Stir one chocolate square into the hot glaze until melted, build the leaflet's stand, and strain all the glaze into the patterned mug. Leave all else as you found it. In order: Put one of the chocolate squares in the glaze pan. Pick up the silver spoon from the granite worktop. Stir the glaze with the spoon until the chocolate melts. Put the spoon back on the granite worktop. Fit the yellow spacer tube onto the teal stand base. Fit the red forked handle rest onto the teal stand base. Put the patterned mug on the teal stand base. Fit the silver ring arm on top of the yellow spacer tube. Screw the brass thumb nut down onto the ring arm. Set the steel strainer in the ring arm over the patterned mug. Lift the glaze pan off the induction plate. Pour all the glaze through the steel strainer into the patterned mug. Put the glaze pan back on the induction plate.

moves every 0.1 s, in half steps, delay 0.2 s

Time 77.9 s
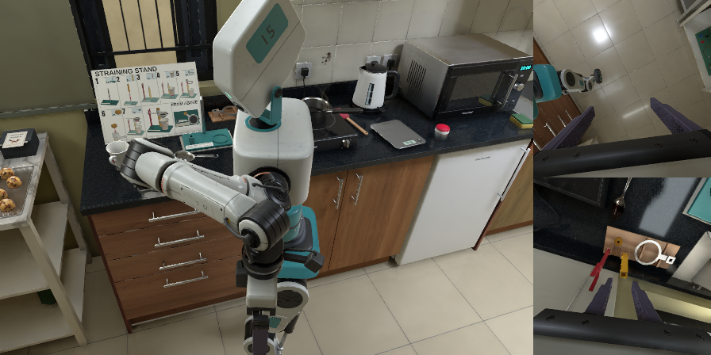C538 R477690694484594530412500453044e478609602 L504669356500600500499500400128e447609403

hold
R500508498500500500489
R502518498
R502532498500502500500e490512503
R502544498
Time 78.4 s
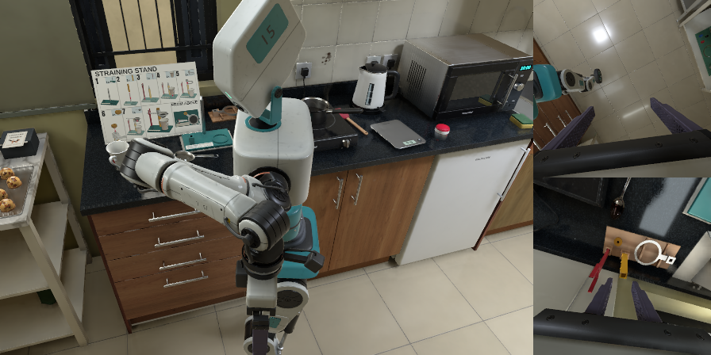C538 R477691694484594530412500453044e478609602 L504669356500600500499500400128e447609403

R502550498500502500500
R500548498500502500500
R502542498
R500532500
R500520500
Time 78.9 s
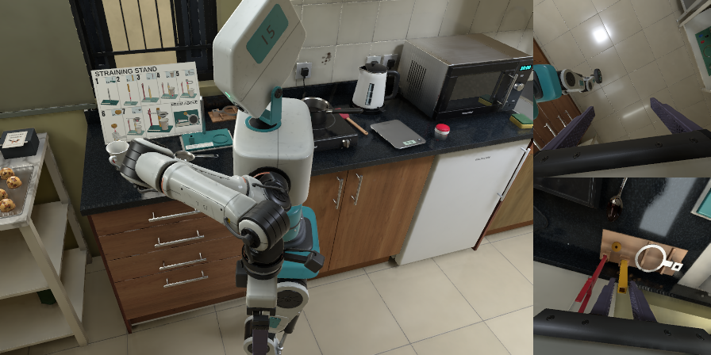C538 R477704694485594531411500455033e477613604 L504669356500600500499500400128e447609403

R500512500
hold
hold
hold
R500498500500500500492
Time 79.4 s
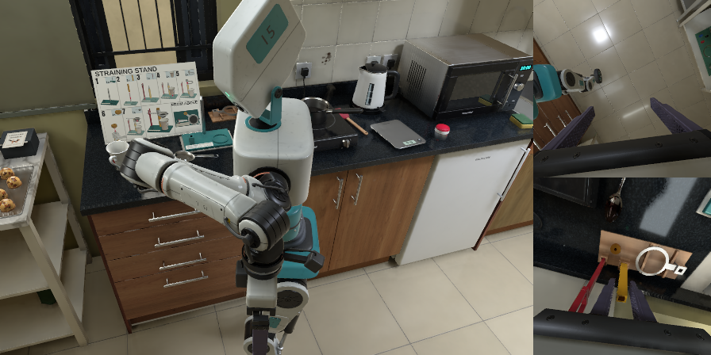C538 R477708694485594531411500455033e477614605 L504669356500600500499500400128e447609403

hold
R500500500
R500500500500500500492
hold
R500500500500500500492
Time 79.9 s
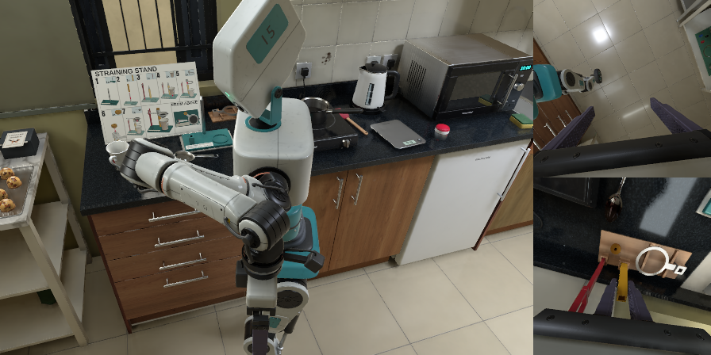C538 R477707694485594531411500455018e477614605 L504669356500600500499500400128e447609403

hold
hold
hold
hold
R500488500
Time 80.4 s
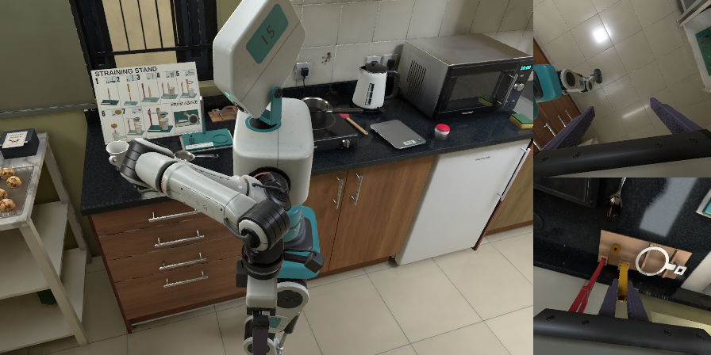C538 R477707694485594531411500455018e477614605 L504669356500600500499500400128e447609403

R500472500
R500448500502494498500
R500434500503484493500
R500436500506468487500
R499450496507450481500
